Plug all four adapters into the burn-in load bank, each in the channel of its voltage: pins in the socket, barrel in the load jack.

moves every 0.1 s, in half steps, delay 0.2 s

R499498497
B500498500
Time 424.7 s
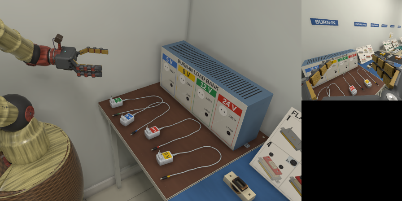C538 R458618458600507498498502400132e383545380

B500491500
B499483500
B498474500
R503496491 B498466500
B498459500
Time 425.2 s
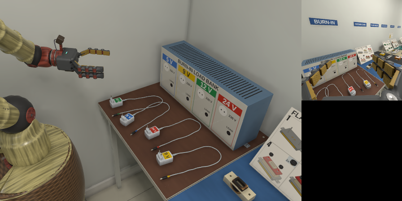C538 R462618453600507498498502400132e387545374

B497453500
B497447500
B497443500
B497440500
B497439500
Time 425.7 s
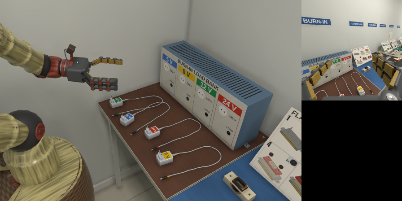C538 R478618432600507498498502400132e404545353

B496438500
B496439500
B497442500
B497446500
B497451501
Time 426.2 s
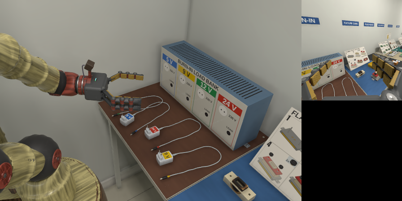C538 R497618409600507498498502400132e420545333

B498456501
B498463500
B498471500
B499480500
B499488500
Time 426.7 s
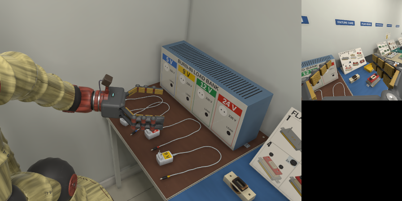C538 R512618390600507499498502400132e436545313

hold
hold
hold
hold
hold
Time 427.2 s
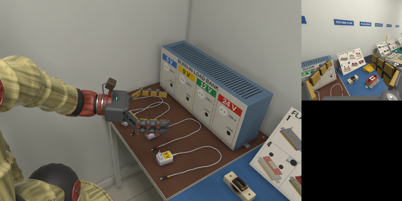C538 R514618387600507499498502400132e440545308

hold
R499504496e500506500
R499518497e500520500
R499532497e500536500
R501544498e501542504
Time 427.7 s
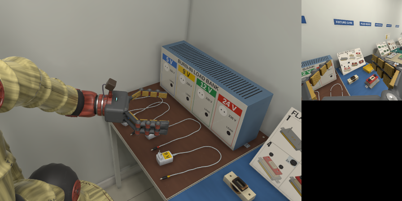C538 R514619387600507498498502400132e440546308

R501550498e501542509
R499546497e500542506
R499542497e500542500
R499538496e499544497
R499538496e499542497
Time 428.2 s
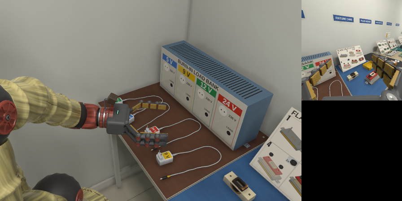C538 R514633387600507498498502400132e440558310

R499536497e501540498
R499532497e499540496
R501520498e500536489
hold
hold
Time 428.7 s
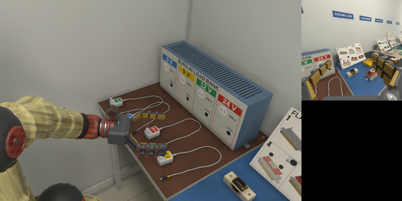C538 R514642387600507498498502400132e440567309

hold
hold
hold
R495502509501510504460
R488506521499522508460
R480522544499530515460
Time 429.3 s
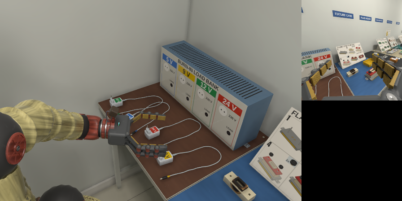C538 R514642387600507498497502400132e440569311

R471542562500532517500
R466562571500520517500
R467578569500502517500
R471588557502482518460
R473594550503466516460
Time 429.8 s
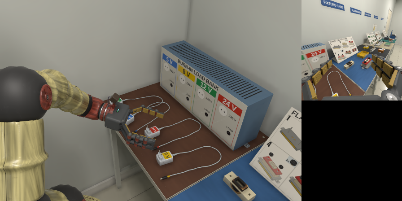C538 R507654402595520475475499403122e441569344

R480600544503454514460
R486604539502446513464
R491604531502444513500
R494596523500446511500
R495574513499456508500
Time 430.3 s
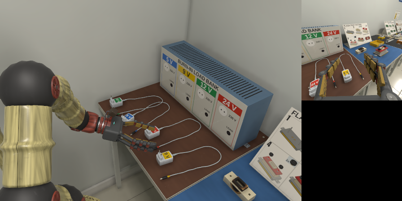C538 R502678415595531504505499400082e440573348

R494550504499470508500
R496524499500484506500
hold
hold
hold
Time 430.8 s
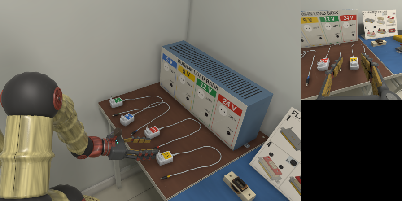C538 R501696418587537534536500407064e441577346

hold
hold
R499496496e500508487
R500494494
hold
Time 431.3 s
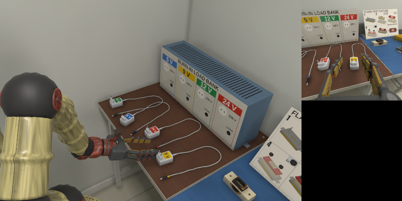C538 R501696418586538534537500407064e441577346

hold
hold
hold
R501508496
R506522496
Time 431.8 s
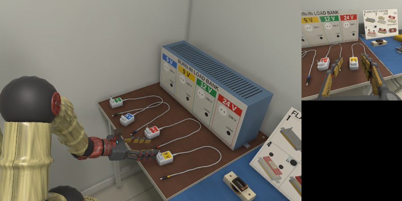C538 R501695418586538534537500407064e441578343

R512536496501498498500
R518544498
R525544501
R530536505
R531528507
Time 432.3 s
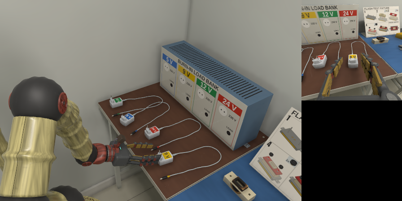C538 R504704418586537535537500407064e442582350

R529520508
R523514506
R516508504500500500466
hold
hold
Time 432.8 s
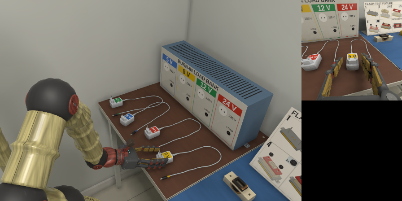C538 R512711420586537535537500407064e445588358

R501496498
hold
hold
hold
hold
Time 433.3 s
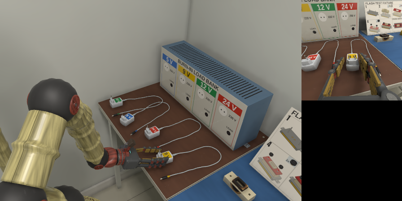C538 R512712421586537535537500407049e446589358

hold
hold
R499494497
R499486497
R499476497502500501500
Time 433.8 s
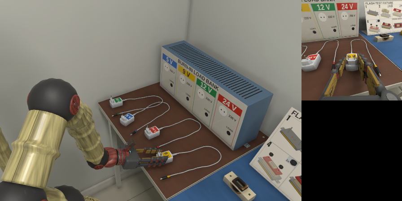C538 R512712421586537535537500407042e446589358

R501462496509504503500
R501454496521512506500
R501456496543524511500
R503466499564536517500
R504474499580542520500
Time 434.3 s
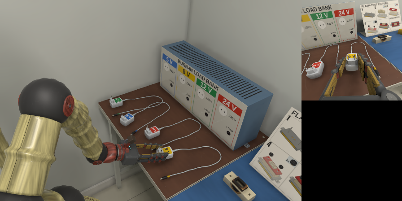C538 R512703420587536533528518406042e444585351

R505480498589544519500
R506486496591544518500e500514517
R505490498594542517500e502504537
R508494501595542515500e502508541
R509498499595542513500e502512541
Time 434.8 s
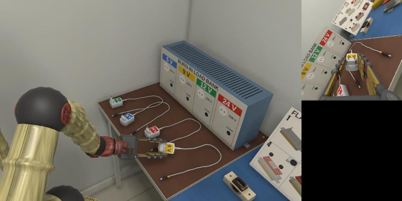C538 R514698421593529523486584448042e443588352

R508498496597538509500e503512546
R508502496597538508500e503512550
R507506498598536506500e504520548
R507510498599534504500
R507512498600532500500e505528546
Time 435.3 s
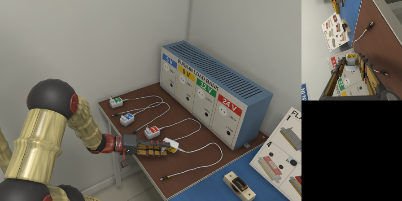C538 R516699421597523511474591532042e444591361

R505512498599532497500e505522562
R503518499595528496500e503524556
R501520496587524495500e504528548
R501512496568518495500e502518535
R501506496546512497500
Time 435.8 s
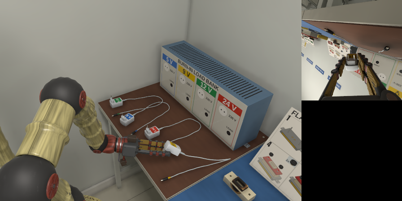C538 R517704421599516501495529596042e445598373

R501502496524506498500
hold
hold
hold
hold
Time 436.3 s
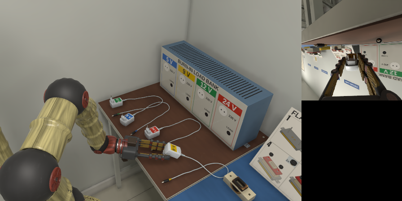C538 R518706421599514497503500600042e445601378

hold
R499502497
R501508498499500502500
R503514499501500503500
R504516499501500503500
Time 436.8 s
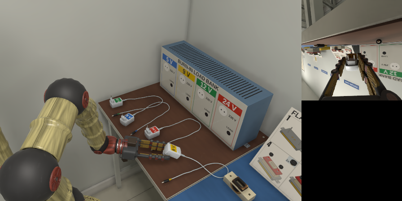C538 R518707421599515497503501600042e445602378

R503516499501500503500
R501512498501500503519
hold
hold
hold
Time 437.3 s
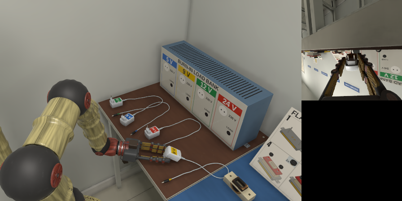C538 R518711421599517497503500600042e446604380

hold
hold
hold
hold
hold
hold
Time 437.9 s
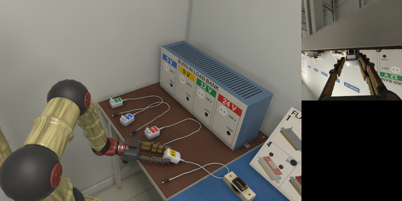C538 R518711421599517497503500600053e446604380

R501496498499500502500
R499494497499500508500
R499490497501500520500
R498484495502500537500
R498480495501500549500
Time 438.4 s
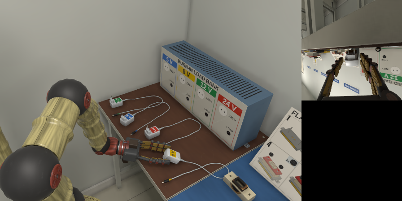C538 R518711422598519497503500600061e446602379

R498478495500500558500
R497480497501502562500
R499484497502502565500
R499488497502500565500
R501490498503500563500
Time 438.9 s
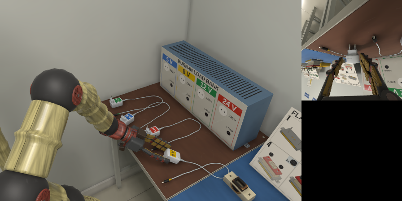C538 R517707421576565497503501600061e448579357

R501494498502502560500
R503498499502502558500
R503502499501500556500
R503502497501500543500
R501502496502500530500
